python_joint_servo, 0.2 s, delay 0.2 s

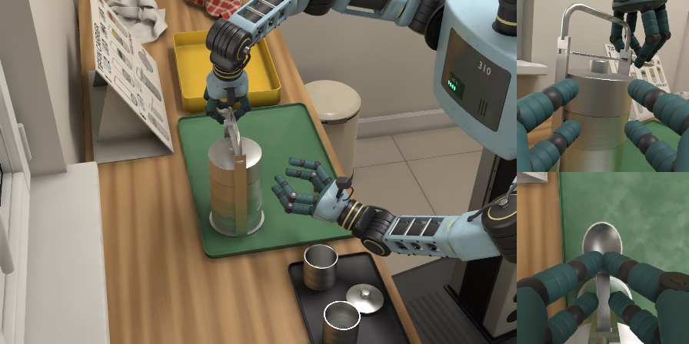R joints 110 18 -108 56 -80 104 46, 580 -209 225, -7 -30 -95, -97 23 0, 0, tips 19 -6 130, 19 6 130, -19 12 132, -19 -11 131. L joints 85 36 -125 103 -82 -53 -102, 527 -20 172, 57 -79 24, -82 -55 12, 36, tips 19 26 131, 19 -26 131, -19 -26 131, -19 26 131. Torso joints 631. Base. Camera 1036 994 1151, -31 -70 -65, -91 40 0
right.servo_j([1.912, 0.313, -1.893, 0.971, -1.405, 1.811, 0.809])
right.gripper.move(0.000)
right.move_thumb(0.019, -0.006, 0.130)
right.move_index(0.019, 0.006, 0.130)
right.move_middle(-0.019, 0.012, 0.132)
right.move_ring(-0.019, -0.011, 0.131)
left.servo_j([1.482, 0.630, -2.181, 1.801, -1.428, -0.920, -1.787])
left.gripper.move(0.036)
left.move_thumb(0.019, 0.026, 0.131)
left.move_index(0.019, -0.026, 0.131)
left.move_middle(-0.019, -0.026, 0.131)
left.move_ring(-0.019, 0.026, 0.131)
torso.move(0.631)
base.move(0.000, 0.000, 0.000)

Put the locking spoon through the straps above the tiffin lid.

right.servo_j([1.905, 0.285, -1.891, 0.933, -1.400, 1.822, 0.798])
right.move_thumb(0.019, -0.001, 0.128)
right.move_index(0.019, -0.003, 0.126)
right.move_middle(-0.019, -0.001, 0.127)
right.move_ring(-0.019, 0.002, 0.126)
left.move_ring(-0.019, 0.025, 0.131)
